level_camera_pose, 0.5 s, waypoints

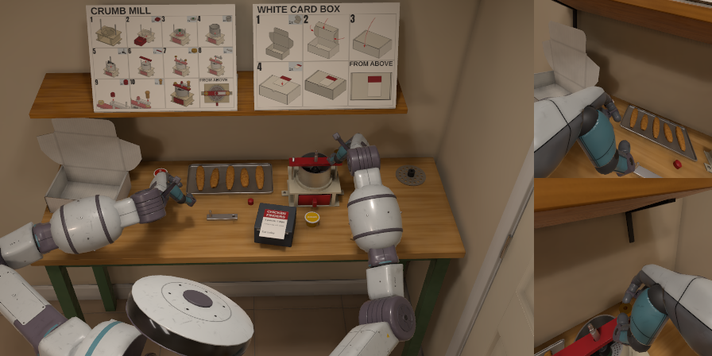R 235 1288 1461, -49 75 45, 65 -3 76, 11, tips 25 35 133, 27 78 136, 9 56 79. L -245 1329 1325, 58 70 41, 59 -1 -81, 26, tips 24 -26 134, 25 -91 136, 9 -54 92. Base. Camera 2303, 0 69 72, 100 -1 0
R559822615451575545565497576011t500500500i500500500m500500500 L439832581558570541559499419026t500500500i500500500m500500500 B500500500

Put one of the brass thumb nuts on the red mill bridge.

R559825615451575544565497576007t500503498i501496499m500500499 L439832581558571541558500419026t500499500
